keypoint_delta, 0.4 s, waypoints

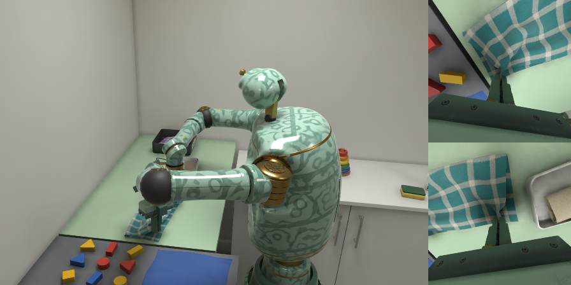R -131 819 1304, 0 100 0, 22 0 98, 2. L -175 819 1100, -1 100 0, 74 1 67, 3. Base. Camera 857, 1 40 91, 100 -3 0

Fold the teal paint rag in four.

R517510495502501504500501496 L511510497499500496504500504 B500500500
